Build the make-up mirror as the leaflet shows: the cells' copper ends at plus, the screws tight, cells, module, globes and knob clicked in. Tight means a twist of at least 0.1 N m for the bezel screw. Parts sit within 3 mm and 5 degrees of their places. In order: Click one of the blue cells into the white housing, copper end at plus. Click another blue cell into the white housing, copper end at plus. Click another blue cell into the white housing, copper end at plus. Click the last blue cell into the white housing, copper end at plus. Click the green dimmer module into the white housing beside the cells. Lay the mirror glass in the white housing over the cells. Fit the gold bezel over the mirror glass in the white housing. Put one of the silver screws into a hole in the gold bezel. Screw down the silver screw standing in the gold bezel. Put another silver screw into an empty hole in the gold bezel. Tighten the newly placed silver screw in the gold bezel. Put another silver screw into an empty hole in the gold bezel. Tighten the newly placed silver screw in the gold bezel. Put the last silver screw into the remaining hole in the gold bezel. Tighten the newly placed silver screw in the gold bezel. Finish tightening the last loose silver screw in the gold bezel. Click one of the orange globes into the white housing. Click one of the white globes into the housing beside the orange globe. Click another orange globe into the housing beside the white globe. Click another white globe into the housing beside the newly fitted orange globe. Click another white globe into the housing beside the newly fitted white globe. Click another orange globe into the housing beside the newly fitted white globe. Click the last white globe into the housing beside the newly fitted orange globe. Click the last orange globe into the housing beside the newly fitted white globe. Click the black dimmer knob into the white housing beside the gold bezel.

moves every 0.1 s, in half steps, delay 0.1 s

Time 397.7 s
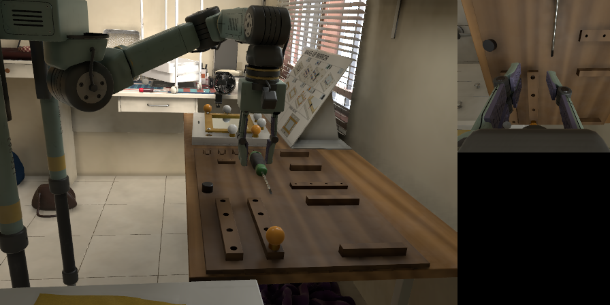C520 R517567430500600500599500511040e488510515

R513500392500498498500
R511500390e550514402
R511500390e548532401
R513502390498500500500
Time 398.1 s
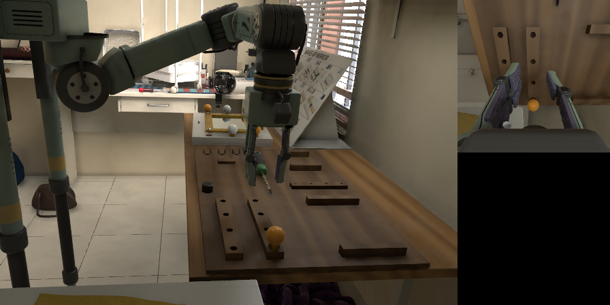C520 R520566406500600501599500512040e499509493

R512502394498498500500
R508516426
R504528456
R504524480
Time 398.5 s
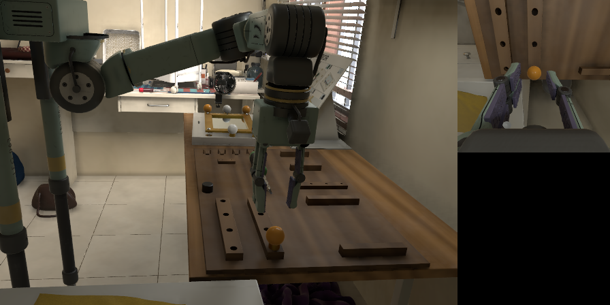C520 R522568385499600501599500512040e505513473

hold
hold
hold
hold
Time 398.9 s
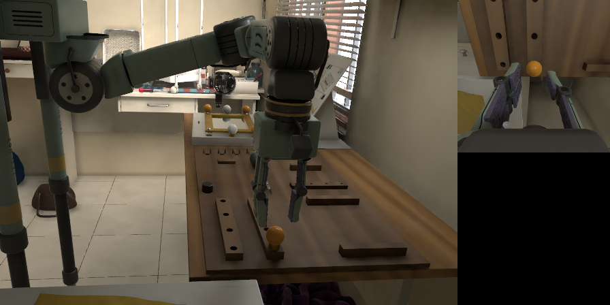C520 R522571382500600500599500512040e506514471

R502522500
R502542500
R500546500
R500532500
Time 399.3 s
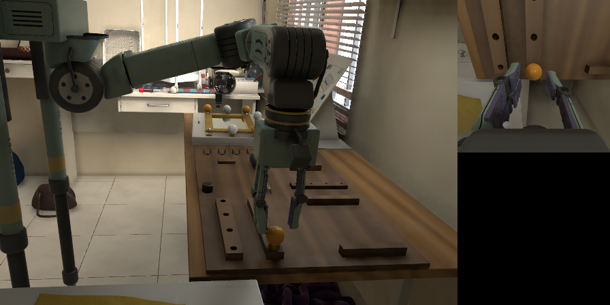C520 R522575382500600500599500512040e506517471

R500518500
R500504500
hold
R500498500500500500460
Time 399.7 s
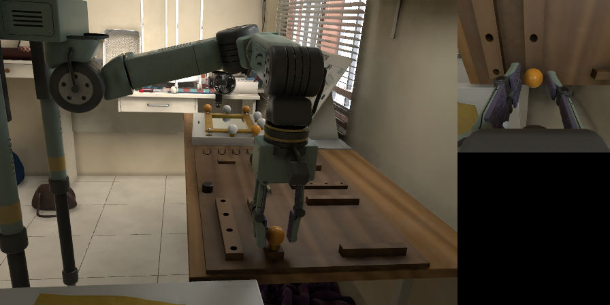C520 R522580382500600500599500512040e507519471

hold
hold
hold
hold
